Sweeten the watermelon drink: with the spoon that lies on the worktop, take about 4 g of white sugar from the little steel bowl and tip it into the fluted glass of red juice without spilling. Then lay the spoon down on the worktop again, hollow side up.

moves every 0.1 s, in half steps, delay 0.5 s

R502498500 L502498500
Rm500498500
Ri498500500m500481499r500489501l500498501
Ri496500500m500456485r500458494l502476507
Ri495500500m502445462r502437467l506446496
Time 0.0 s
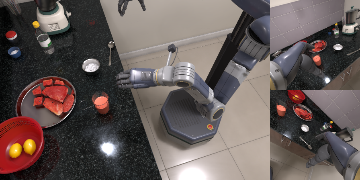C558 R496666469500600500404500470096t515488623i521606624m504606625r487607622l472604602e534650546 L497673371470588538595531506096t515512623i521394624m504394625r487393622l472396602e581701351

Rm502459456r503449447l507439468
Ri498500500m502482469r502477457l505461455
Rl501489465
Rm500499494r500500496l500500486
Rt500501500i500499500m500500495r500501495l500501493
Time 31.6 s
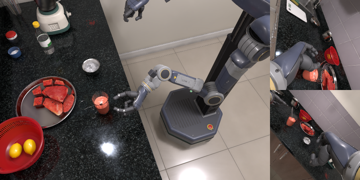C558 R494676461469594487426467442029t516516607i516577608m506543574r490540566l479539559e550653557 L478696354401515495490465593031t515476624i524430626m506430625r490460566l478461559e593718379

hold
hold
L502500498500498500500
R503498496
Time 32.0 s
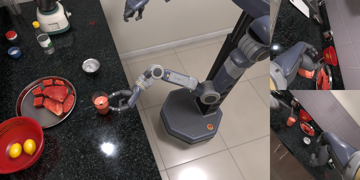C558 R494676461469594487426467442029t516516607i516577608m506543574r490540566l479539559e550653557 L473698356401509491488458590031t515476624i524430626m506430625r490460566l478461559e589717380

L504500497
R503498496
hold
hold
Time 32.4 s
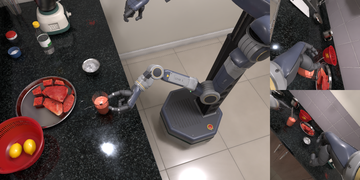C558 R494676461469594487426467442029t516516607i516577608m506543574r490540566l479539559e550653557 L473698356401509491488458590031t515476624i524430626m506430625r490460566l478461559e589717380

L496498499
L490500499502498500500
L482500500502496500500
L474500499502496498500
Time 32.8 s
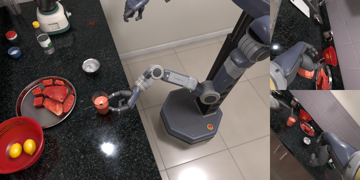C558 R494676460469594487426467442029t516516607i516577608m506543574r490540566l479539559e550653557 L473698356401509490488458590031t515476624i524430626m506430625r490460566l478461559e589717380

L470500498504494499500
L472500498504494499500
L480500499502496498500
L488498498
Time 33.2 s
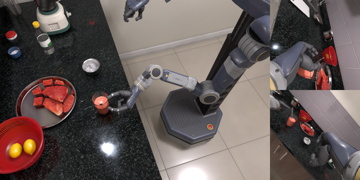C558 R494676460469594487426467442029t516516607i516577608m506543574r490540566l479539559e550653557 L471699356401509490487458590031t515476624i524430626m506430625r490460566l478461559e588716380

L496498497502498500500
L502498498
L504498499500500500500
hold
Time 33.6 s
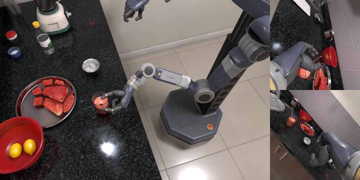C558 R494676460469594487426467442029t516516607i516577608m506543574r490540566l479539559e550653557 L465699356402510486483456588031t515476624i524430626m506430625r490460566l478461559e580713380

Lt500496500i500505500m500504500
Lt500495500i500506500m500505500
Lt500495500i500506500m500505500
Lt500495500i500506500m500505500
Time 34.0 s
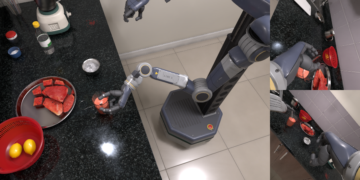C558 R494676460469594487426467442029t516516607i516577608m506543574r490540566l479539559e550653557 L463699355402511484481455587031t515476624i524430626m506430625r490460566l478461559e578711380

Lt500496500i500506500m500505500
Lt500496500i500506500m500505500
Lt500496500i500507500m500505500
Lt500495500i500507500m500505500
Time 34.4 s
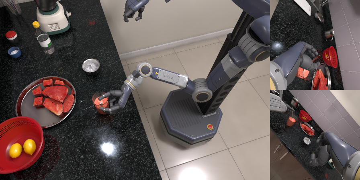C558 R494676460469594487426467442029t516516607i516577608m506543574r490540566l479539559e550653557 L463699355402511485481455587024t515473624i524434626m506433625r490460566l478461559e578711380

Lt500495500i500507499m500505500
Lt500495500m500505500
Lt500495500m500505500
Lt500495498i499503499m500502499
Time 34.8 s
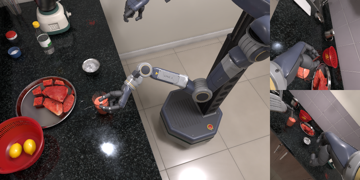C558 R494676460469594487426467442029t516516607i516577608m506543574r490540566l479539559e550653557 L463699355402511485481455587013t515468624i524441626m506439626r490460566l478461559e578711380

Lt501489496i498507498m500504497r500500497l501499498
Lt502482492i497511496m500507495
Lt502482492r500500497l501499497
Lt502481493i496512495m499508496r500500497
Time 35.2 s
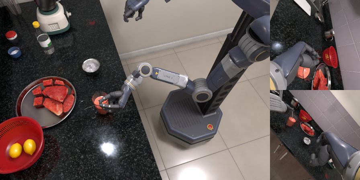C558 R494676460469594487426467442029t516516607i516577608m506543574r490540566l479539559e550653557 L463699355402511485481455587001t515463625i524448626m506446626r490460566l478461559e578711380

Lr500500497l500500498
Lr500500497l500500498
Lr500500497l500500498
L502500500
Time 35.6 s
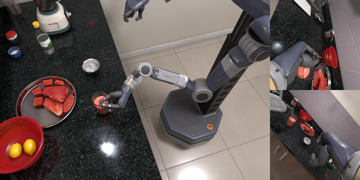C558 R494676460469594487426467442029t516516607i516577608m506543574r490540566l479539559e550653557 L463699355402511485481455587000t515461624i525449626m506448625r490460564l479460558e578711380

Lr500499497l500499498
hold
hold
Lr499499499l500499498
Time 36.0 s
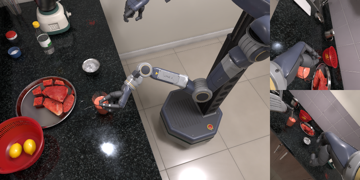C558 R494676460469594487426467442029t516516607i516577608m506543574r490540566l479539559e550653557 L463699355402511485481455587000t515460624i525449626m506448625r490460560l479460555e578711380

hold
hold
L502496500498500500500i496512495r500498499
L502492502494500497500
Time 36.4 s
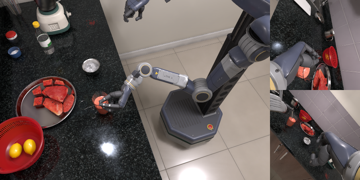C558 R494676460469594487426467442029t516516607i516577608m506543574r490540566l479539559e550653557 L463699355402511485481455587000t515460624i525449626m506448625r490459558l479459553e578711380

L501486504490500497500
L501478508488500496500
L498472512484500496500
L498466516481500493500t504481492
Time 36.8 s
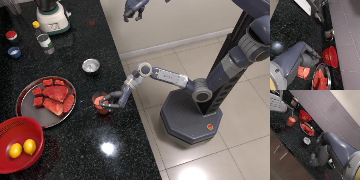C558 R494676460469594487426467442029t516516607i516577608m506543574r490540566l479539559e550653557 L463699355402511485481455587000t515460624i525449626m506448625r490458557l478458551e578711380

L497462520479500493500
L495458522479500493500
L495458522479500493500
L495458522481500493500
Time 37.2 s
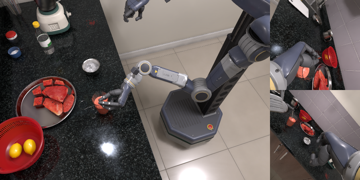C558 R494676460469594487426467442029t516516607i516577608m506543574r490540566l479539559e550653557 L463696357402512484480461590000t515461624i525450626m506448625r490457556l478458551e577711380

L495454520483500494500
L498454516485500494500e476480497
L498454514486500496500e476480495
L499452510488500498500
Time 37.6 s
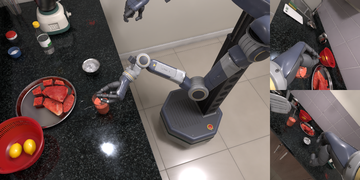C558 R494676460469594487426467442029t516516607i516577608m506543574r490540566l479539559e550653557 L461688361403515482479477595000t515461624i525450626m506448625r490457556l478458551e573708381

L499452508492500499500
L501454504496500499500i495512495m500507497
L502456500
L502462498
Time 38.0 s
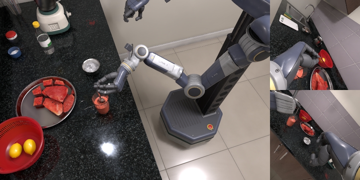C558 R494676460469594487426467442029t516516607i516577608m506543574r490540566l479539559e550653557 L460679366404517480478492597000t515461624i525450626m506448625r490457556l478458551e568704381

L504474499
L504484499
hold
hold
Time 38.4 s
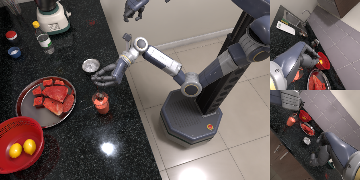C558 R494676460469594487426467442029t516516607i516577608m506543574r490540566l479539559e550653557 L459669368404517479478499598000t515461624i524450626m506448625r490457556l478458551e564700381

hold
L505498495502498498500
L508498489504498499500
L513496481510496499500
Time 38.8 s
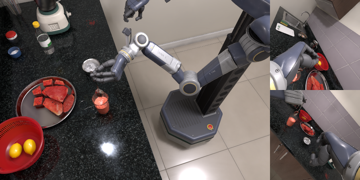C558 R494676460469594487426467442029t516516607i516577608m506543574r490540566l479539559e550653557 L459663368404517479478499598000t515460624i522449626m507448625r490457556l478458551e561698382

L518496474514492498500
L521496466519488496500
L526496459523486497500
L528494453527484497500
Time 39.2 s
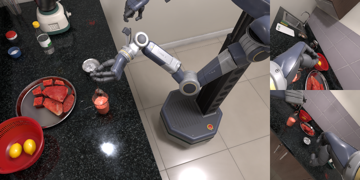C558 R494676460469594487426467442029t516516607i516577608m506543574r490540566l479539559e550653557 L459663367404518478477498597000t515460624i522449626m507448625r490457556l478458551e561698382

L531496448529482496500
L533498448531482496500
L533504448531484496500
L533510450529484496500
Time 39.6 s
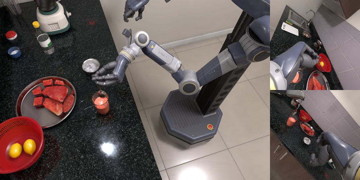C558 R494676460469594487426467442029t516516607i516577608m506543574r490540566l479539559e550653557 L463662361406523474470486594000t515460624i522449626m507448625r490457556l478458551e560696382

L535518452529482494500e492484487
L534526454529482494500t506481493m498508496
L532534456529482496500
L532542458531482496500
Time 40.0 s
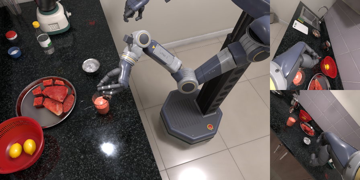C558 R494676460469594487426467442029t516516607i516577608m506543574r490540566l479539559e550653557 L468662351410531469459469586000t515460624i522449626m507448625r490457556l478458551e557693382

L534546460531482496500
L534548460529482496500t506481492m500507497
L533550462529482496500
L533552464531484496500
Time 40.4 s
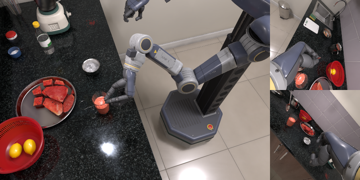C558 R494676460469594487426467442029t516516607i516577608m506543574r490540566l479539559e550653557 L475667340416542465447453571000t515460624i522449626m507448625r490457556l478458551e556690379

L533554466531484494500
L530556472529482494500
L527558477529482496500
L522562483531484496500
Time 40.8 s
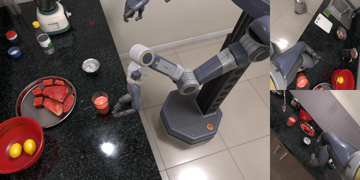C558 R494676460469594487426467442029t516516607i516577608m506543574r490540566l479539559e550653557 L482678331422552465437441551000t514461624i522450626m505448625r490457556l478458551e556690378

L520564488531484496500
L519566492529482496500
L517568496529482496500
L516568498531482496500
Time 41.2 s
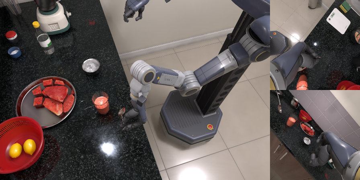C558 R494676460469594487426467442029t516516607i516577608m506543574r490540566l479539559e550653557 L489690324429563468430434527000t515460624i522450626m505447626r490457556l478458551e557691376

L516566498531484496500
L516562498527484495500
L514558500525486497500
L512548502521488497500
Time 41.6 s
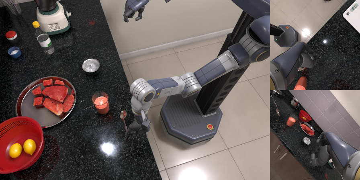C558 R494676460469594487426467442029t516516607i516577608m506543574r490540566l479539559e550653557 L493706322435572475426433502000t515460624i522450626m505447626r490457556l478458551e558691375

L510536501516490498500t505482493i498512495m500508495
L508522501510494499500
L506512501506498499500
L504504501
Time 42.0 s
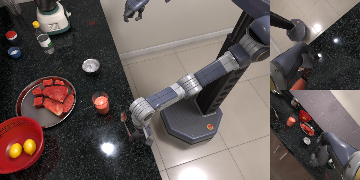C558 R494676460469594487426467442029t516516607i516577608m506543574r490540566l479539559e550653557 L497721322441579483425438478000t515460624i522450626m505447626r490457556l478458551e558691373

hold
hold
hold
hold
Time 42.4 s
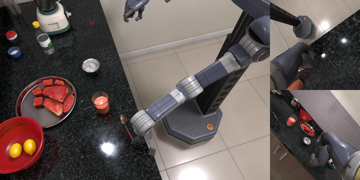C558 R494676460469594487426467442029t516516607i516577608m506543574r490540566l479539559e550653557 L498730322443582489426443464000t514460624i522450626m505447625r490457556l478458551e559691371

hold
hold
L502502500
L502506500
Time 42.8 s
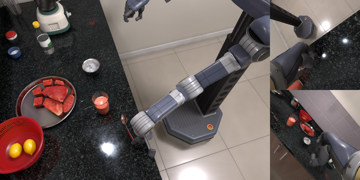C558 R494676460469594487426467442029t516516607i516577608m506543574r490540566l479539559e550653557 L499731322443582490425444464000t514460624i522450626m505447625r490457556l478458551e559691371

L504512501
L504516501
L502516500
L502512500
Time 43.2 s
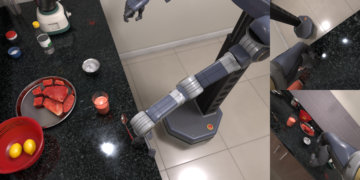C558 R494676460469594487426467442029t516516607i516577608m506543574r490540566l479539559e550653557 L498731322443582490425444464000t514460624i522450626m505447625r490457556l478458551e559691371

L504508501
L504504501
hold
hold
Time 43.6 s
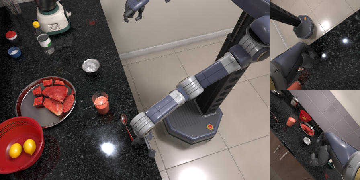C558 R494676460469594487426467442029t516516607i516577608m506543574r490540566l479539559e550653557 L498733322443582490425444464000t514460624i522450626m505447625r490457556l478458551e559692371

L502498500t502491497i499506498m500504499
L502496500t499500500i500501500m500501500
L504494501501498496500t500502500i500499500m500499500
L506492501501498490500t500502500i500495501m500497499
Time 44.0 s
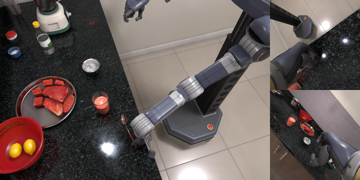C558 R494676460469594487426467442029t516516607i516577608m506543574r490540566l479539559e550653557 L499735322443582490426444464000t515460624i522449626m505448625r490457556l478458551e560692371

L508494501504500486500t501503499m500496499
L510496501504500484500t501507499i500487499m500492500r500501502l500501501
L512496500502500482500t501517500i501478498m500484501r500500504l501503503
L510496501502500482500t501514500i500481499m500485501r500501504l500501504
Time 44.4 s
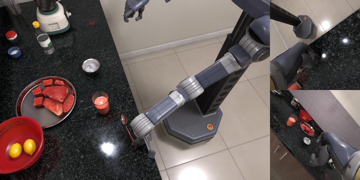C558 R494676460469594487426467442029t516516607i516577608m506543574r490540566l479539559e550653557 L499735322443582490425444464000t514461624i523449626m506447625r490457556l478458551e560692371

L510496501504500482500t500508500i501488499r500503504l500501503
L510498501504500482500t500502500i501494501m501496500r500503504l500501506
L510500501502500484500r500501504
L508498501502500488500i501497501r500499503l501500504
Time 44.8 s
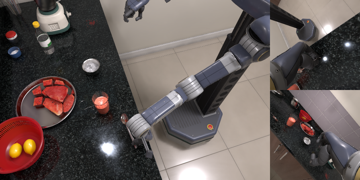C558 R494676460469594487426467442029t516516607i516577608m506543574r490540566l479539559e550653557 L500734323452587492421452462007t514466624i522445627m506443624r490457556l478458551e558688369

Li501497501r500500502
Lr500500502
hold
hold
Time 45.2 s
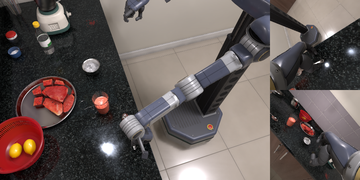C558 R494676460469594487426467442029t516516607i516577608m506543574r490540566l479539559e550653557 L502734323464593494415465461036t515479624i523429625m506428625r490460562l478461556e555681364

L504500501i500499500
Lt500504500i500495500m500495500
L506494501t500512500i500485499m500487500
L508488503t500512500i500482499
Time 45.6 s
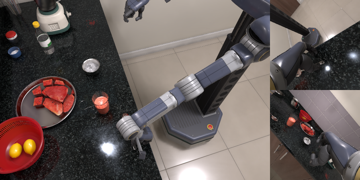C558 R494676460469594487426467442029t516516607i516577608m506543574r490540566l479539559e550653557 L503734323469595494413470461037t515479624i524426626m507428625r490460565l479461560e554678362

L510476503i500486499
L512464504500502502500i500499500
L516460504500504502500i500504501e488498533
L520462505500506502500i500505501e471480555
